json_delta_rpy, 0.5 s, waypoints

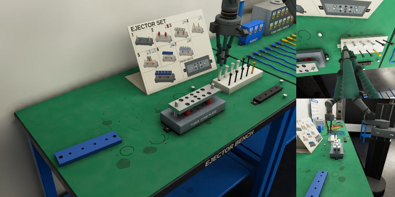R 287 -531 123, 0 0 -100, -35 -94 0, 15. Base. Camera 790 575 722, -13 -82 -56, -99 16 0

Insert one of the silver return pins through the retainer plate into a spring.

{"arm": {"position": {"x": 58.1, "y": 54.1, "z": 49.0}, "rotation": {"roll": 0.2, "pitch": 0.1, "yaw": 0.0}, "grip": 0.06}, "base": {"forward": 0.1, "left": 0.0, "turn_left": 0.0}}
